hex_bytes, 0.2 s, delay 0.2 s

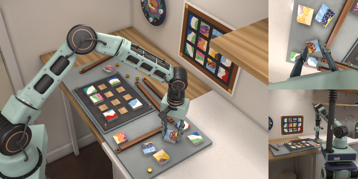R 150 953 829, 0 100 0, -92 0 40, 47. Base. Camera 1000, 0 65 76, 100 0 0

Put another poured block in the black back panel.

7E28DA6F07EA80675CB34800800800
